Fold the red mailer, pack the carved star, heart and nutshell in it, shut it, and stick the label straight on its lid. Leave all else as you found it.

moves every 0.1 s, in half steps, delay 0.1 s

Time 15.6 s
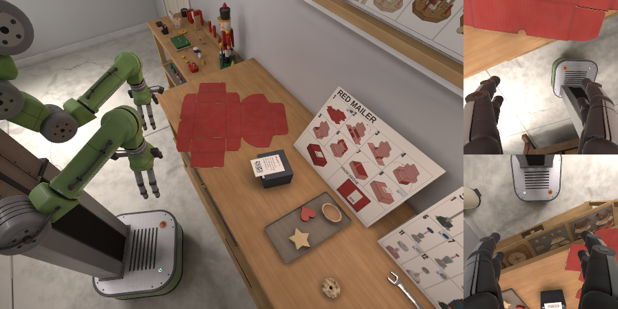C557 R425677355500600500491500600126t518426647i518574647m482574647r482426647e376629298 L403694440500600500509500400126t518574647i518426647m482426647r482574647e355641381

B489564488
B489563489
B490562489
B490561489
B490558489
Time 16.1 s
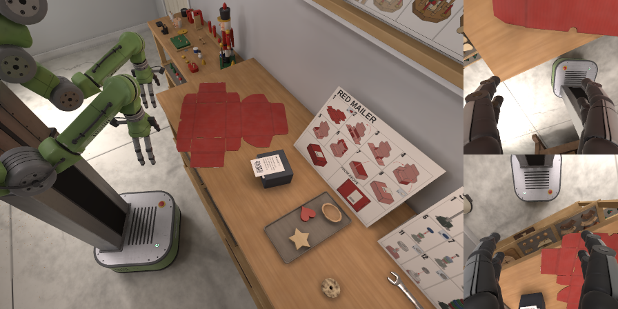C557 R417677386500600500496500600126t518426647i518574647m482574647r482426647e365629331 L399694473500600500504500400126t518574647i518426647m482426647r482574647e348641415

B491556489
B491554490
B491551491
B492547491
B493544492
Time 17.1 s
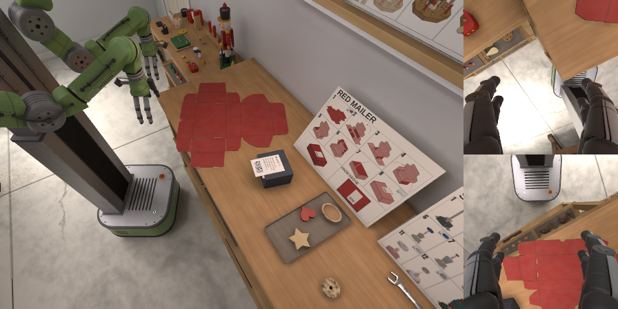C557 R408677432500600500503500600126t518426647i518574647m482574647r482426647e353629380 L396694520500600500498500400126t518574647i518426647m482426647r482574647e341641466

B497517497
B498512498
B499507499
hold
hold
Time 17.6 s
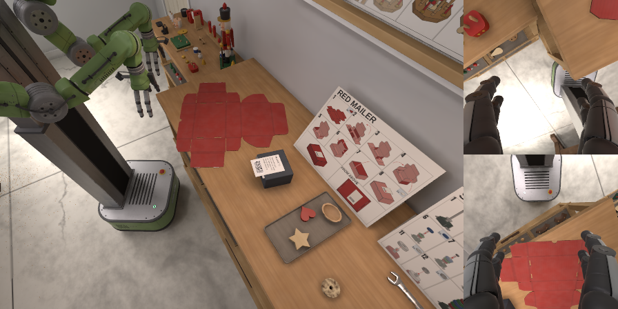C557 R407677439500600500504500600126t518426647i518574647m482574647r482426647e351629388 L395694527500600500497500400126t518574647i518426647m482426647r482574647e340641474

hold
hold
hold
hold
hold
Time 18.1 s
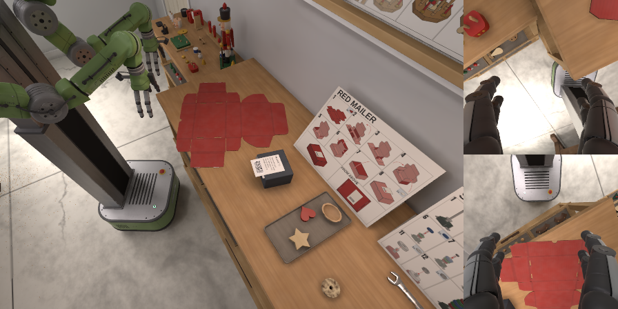C557 R407677439500600500504500600126t518426647i518574647m482574647r482426647e351629388 L396694527500600500497500400126t518574647i518426647m482426647r482574647e340641474

hold
hold
hold
hold
hold
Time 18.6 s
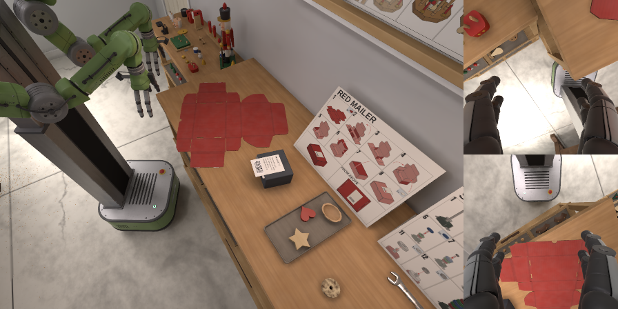C557 R407677439500600500504500600126t518426647i518574647m482574647r482426647e351629389 L395694527500600500497500400126t518574647i518426647m482426647r482574647e340641474

hold
hold
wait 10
R540498486493488483500t500504500i500496500m500496500r500504500 L505498501499510498500t500495500i500505500m500505500r500495500
R586494474485476465500t500510500i500490500m500490500r500510500 L513496506499522498500t500490500i500510500m500510500r500490500
R621482466477464451500t500512500i500489500m500489500r500511500 L520494511499530498500t500488500i500512500m500512500r500488500
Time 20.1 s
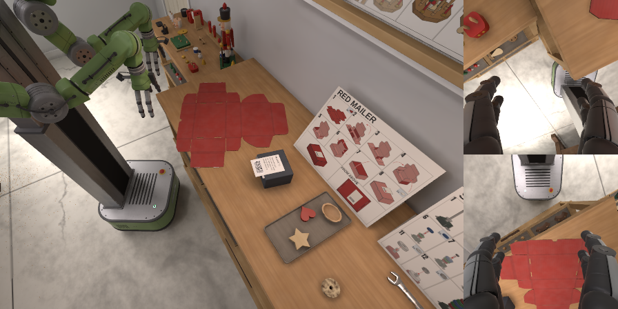C557 R408677439501600499502501600126t518426647i518574647m482574647r482427647e352629389 L396694527500600500496500400126t518574647i518426647m482426647r482574647e341641474

R644468462469456442500t500510500i500489500m500489500r500511500 L526494513498534497500t500490500i500511500m500511500r500489500
R651448462460452438500t500507500i500489500m500489500r500511500 L529492514497542495500t500493500i500511500m500511500r500489500
R649430466454450436500t500505500i500489500m500489500r500511500 L529490515497546495500t500495500i500511500m500511500r500489500
R638410476448450437500t500505500i500490500m500490500r500510500e511506507 L530486517497548495500t500495500i500511500m500511500r500489500
R628396487443450436500t500506500i500496500m500496500r500504500e511500507 L530484517500550496500t500494499i500511498m500511498r500489498
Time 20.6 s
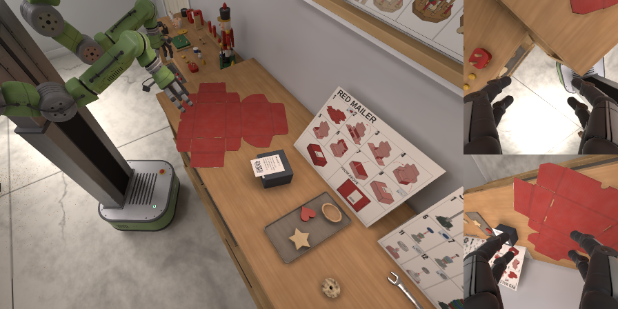C557 R450666428556581482471540587096t518443647i518554647m482554647r482446647e356632392 L403692531503600497459499409095t518557647i518446647m482446647r482554647e347642480

R615384499437450437500t500507500i500497500m500497500r500503500 L532484516499550494500t500493500i500511494m500511494r500489494
R601374512430450438500t500499500i500495500m500495500r500505500 L534486511499550494500t500492500i500512488m500512488r500488488
R582372527427454440500t500509500i500479498m500479498r500521498 L536484503499550494500t500491498i500513486m500513486r500487486
R565374541423456442500t500502500i500500499m500500499r500500499 L540484493499550494500t500491494i500504493m500504493r500496493
R547382554421458446500t500503500i500505500m500505500r500495500 L541482491501550493500t500491491i500503495m500504495r500496495
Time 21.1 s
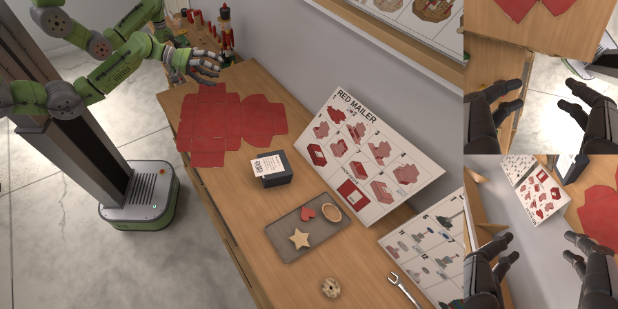C557 R482633429595527485479593531077t518449647i518543647m482543647r482457647e361632395 L413689534506600493422500438064t518546646i518466636m482466636r482534636e354642487

R530392566421462446500t500499499 L541484488501550495500t500490488i500502498
R514408577419464447500 L542482485501550495500t500490493i500503499m500503499r500497499
R502422584416464449500 L541482483499548494500t500491500i500511495m500511495r500489495
R491442590416466449500 L540480482499548494500t500503501i500501500m500501500r500499500
R482460593416466449500 L538482478501550493500t500501496i500498500m500498500r500502500e526502513
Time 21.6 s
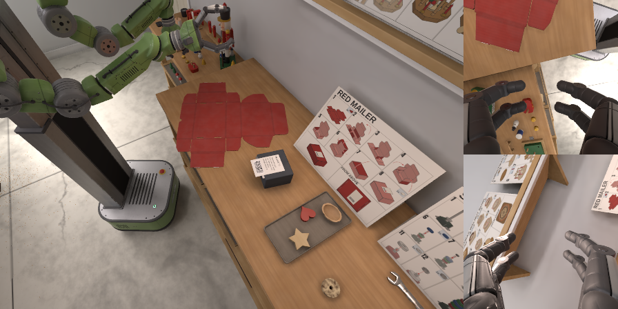C557 R490605449596480518526587458079t518452646i518547647m482547647r482453647e366632397 L425684531507599491402505481042t518530635i518472630m482472630r482528630e361641492

R475484593414468450500 L531486473501550493500t500500496i500498501m500498501r500502501
R468504590414468450500 L523490468499550494500t500498497i500498501m500497501r500503501
R465528584413468453500 L516494463497550495500t500499498
R461546577413468453500 L512496461497550495500
R459566562414466454500 L509496460499548494500i500499500
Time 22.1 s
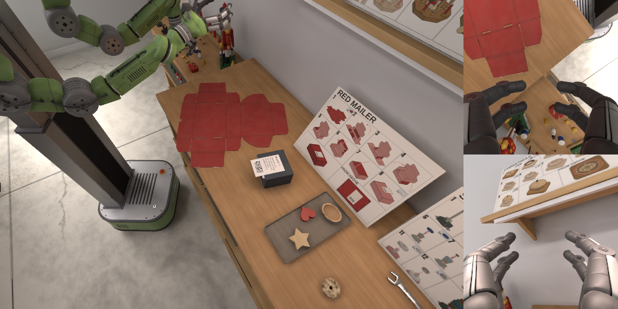C557 R483602476572474564569514429079t518452646i518548647m482547647r482452647e372633398 L433681524507599487405510528043t518530631i518471631m482471631r482529631e366641493

R460582548412464455500 L508496458499548494500
R463600528413462457500 L508498458497550495500
R466610510413460460500 L507498459496550493500e504492495
R470620487412456463500 L507498459498550492500e501490495
R473622465413454464500 L505496460498550492500e501488493
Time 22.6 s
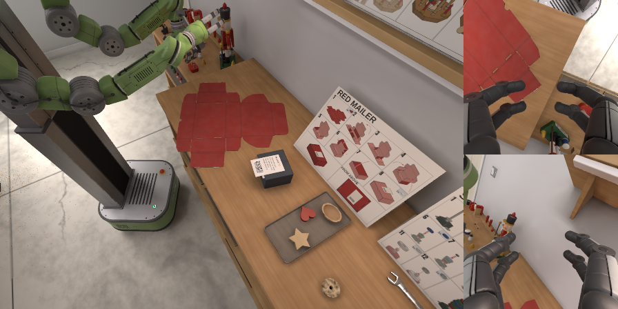C557 R473627488543515589575439474079t518452646i518548647m482548647r482452647e378632399 L436681513505598482429516568044t518530630i518470631m482470631r482530631e366640491

R474624439413452469500 L503498461499548494500
R478618416413452473500 L502498462497544495500
R482610391413450481500 L503496464497540495500e502492496
R485596373413448485500 L501496469497536495500e501494495
R487574365419448491500 L500498472497534495500e501494497
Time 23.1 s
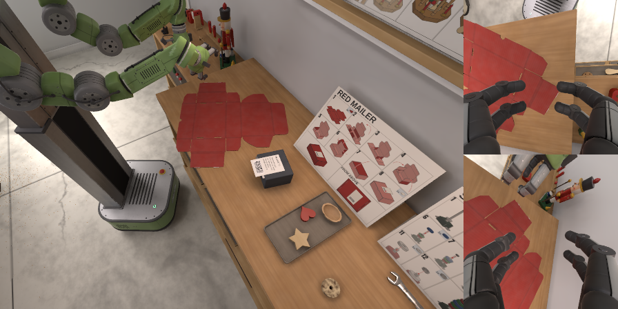C557 R466661470518572567547434558079t518452646i518548647m482548647r482452647e384628399 L438681503502598479466521592044t518530630i518470631m482470631r482530631e367638489

R490554365426452496500 L500496472496534493500e500492496
R493534370434460501500 L500496475497532495500
R493520382443466505500 L499500478499528494500
R495516406455472505500 L499506482500520496500
R495518431466480505500 L499514489499510498500
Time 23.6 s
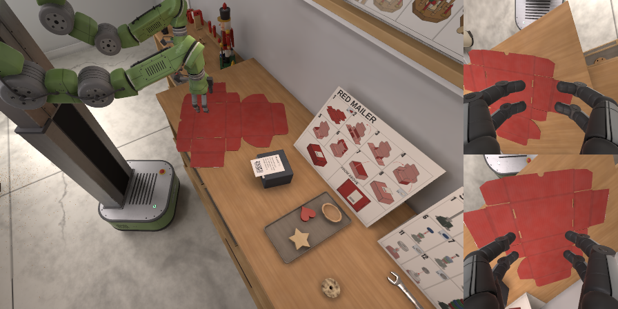C557 R464676433503599515511484598079t518452646i518548647m482548647r482452647e389624399 L438680496500597476496524597044t518530630i518470631m482470631r482530631e366638488

R497512463481490504500 L498512497
R498504488
hold
hold
hold
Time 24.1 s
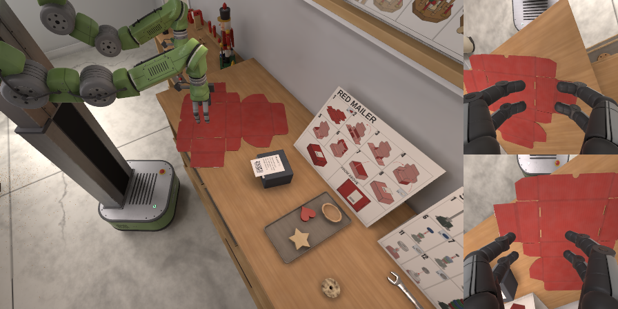C557 R464679424500600500502500600079t518452646i518548647m482548647r482452647e391623399 L438683495500597476501524597044t518530630i518470631m482470631r482530631e366639488

hold
R498498497 L498498497
R496498498
L496498498
hold
hold
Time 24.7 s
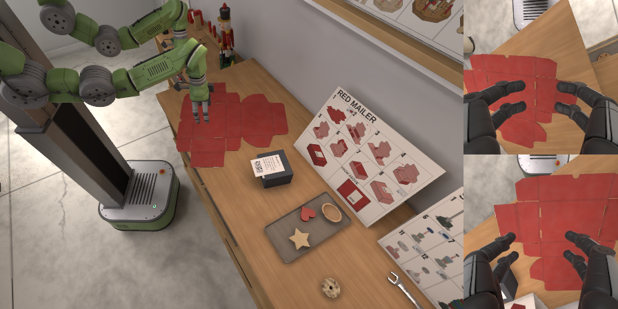C557 R463679424500600500502500600079t518452646i518548647m482548647r482452647e390624399 L438683494500597476501524597044t518530630i518470631m482470631r482530631e366639488

hold
R499502498e503508501 L499502498e503504501
R499512498e503518501 L499512498e503514501
R496526498e503530501 L497526499e503528501
R497540499e500538500 L497538499e500538500
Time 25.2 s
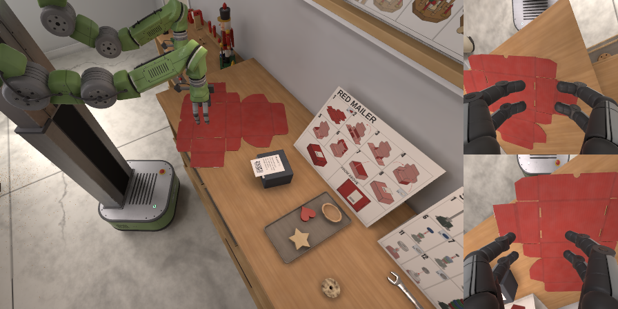C557 R464680424500600500502500600079t518452646i518548647m482548647r482452647e391625399 L438684494500597476501524597044t518530630i518470631m482470631r482530631e366640488

R497550499e500542500 L497548499e500544500
R499548498e503544501 L497550499e500546500
R499544498e503544501 L499546498e503546501
R497540499e503542501 L499540498e503544501
R496542498e500542500 L497540499e503542501
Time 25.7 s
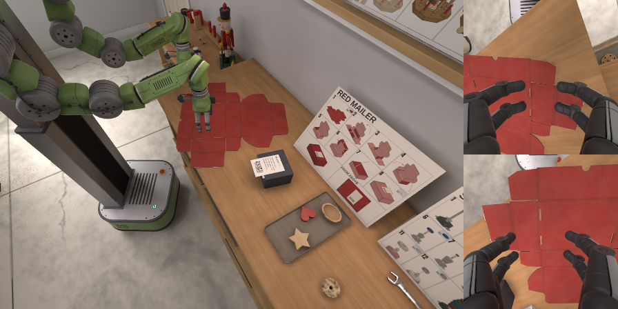C557 R464694424500600500502500600079t518452646i518548647m482548647r482452647e391637399 L438698494500597476501524597044t518530630i518470631m482470631r482530631e366652488

R496538498e503542501 L497538499e503540501
R497540499e503542501 L496540498e503542501
R500540500e503542501 L498540497e503542501
R499540498e503542501 L499540498e503542501
R499534498e503538501 L499532498e503538501
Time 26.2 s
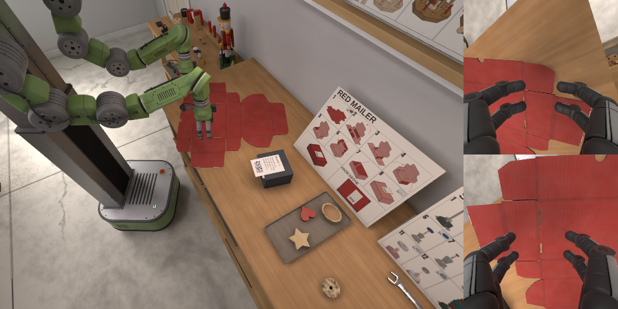C557 R463705424500600500502500600079t518452646i518548647m482548647r482452647e390649399 L438709494500597476501524597044t518530630i518470631m482470631r482530631e366663488

R497522499e503530501 L497520499e503530501
hold
hold
hold
hold
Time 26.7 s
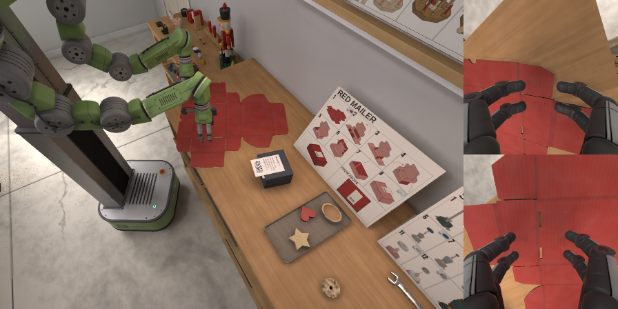C557 R463709424500600500502500600079t518452646i518548647m482548647r482452647e391655399 L438713494500597476501524597044t518530630i518470631m482470631r482530631e366669488

hold
R502524499500498500500 L500514500500502500500
R502546499 L502526499
R502546499 L502530499
R500534500 L501526497
R497530499 L498520492
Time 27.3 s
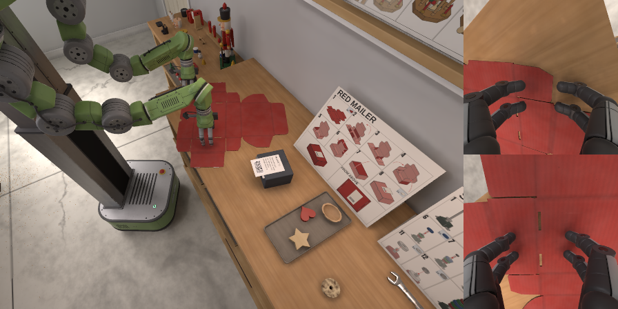C557 R464716424500600500501500600079t518452646i518548647m482548647r482452647e391657399 L439718494499597475502525597044t518530630i518470631m482470631r482530631e366671488

R494536497i500501500m500501500 L499514487
R495538496 L502510483
L503508482498500501500t500500501
L503504489489500501500
Rt500500501i500502502m500502501 L503500494480500502500
